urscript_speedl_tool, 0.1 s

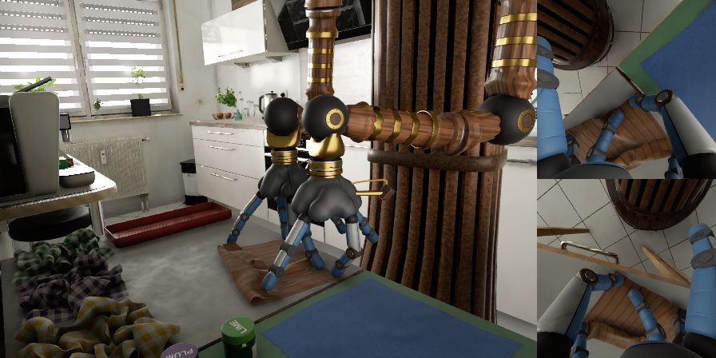R 28 324 810, 0 100 0, 14 0 -99, 21, tips 0 -21 177, 132 0 168, 0 19 176, -132 0 168. L 97 323 655, 0 100 0, 63 0 -78, 23, tips 0 21 177, 145 0 159, 0 -21 177, -146 0 158. Base. Camera 1100, -1 22 98, 100 5 0

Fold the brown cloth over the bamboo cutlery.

speedl(in_tool([-0.003, 0.002, 0.000, 0.00, 0.00, 0.00]), a=5) # right
rq_move(228) # right
set_thumb([0.000, 0.000, 0.000]) # right
set_index([0.000, 0.000, 0.000]) # right
set_middle([0.000, -0.013, -0.003]) # right
set_ring([0.009, 0.000, 0.012]) # right
speedl(in_tool([0.000, 0.000, 0.000, 0.00, 0.00, 0.00]), a=5) # left
rq_move(198) # left
set_thumb([0.000, 0.000, 0.000]) # left
set_index([0.000, 0.000, 0.000]) # left
set_middle([0.000, -0.014, 0.012]) # left
set_ring([0.000, 0.000, 0.000]) # left
set_base([0.000, 0.000, 0.00])
